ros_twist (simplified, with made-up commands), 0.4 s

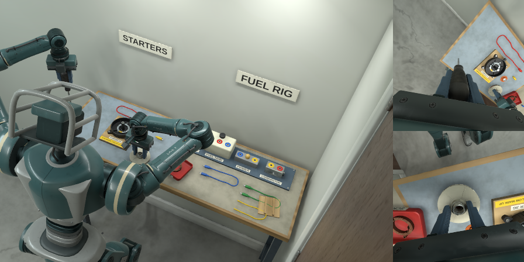R 382 -105 35, 0 0 -100, 8 100 0, 35. L 442 256 279, -1 -2 -100, 40 -92 1, 29. Base. Camera -611 -584 1387, 66 16 -73, 32 -94 9

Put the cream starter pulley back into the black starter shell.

right_twist: {linear: {x: 0.000, y: 0.000, z: 0.012}, angular: {x: 0.00, y: 0.00, z: 0.00}}
right_gripper: {position: 0.000}
left_twist: {linear: {x: 0.000, y: 0.000, z: 0.000}, angular: {x: 0.00, y: 0.00, z: 0.00}}
left_gripper: {position: 0.000}
cmd_vel: {linear: {x: 0.000, y: 0.000}, angular: {z: 0.000}}
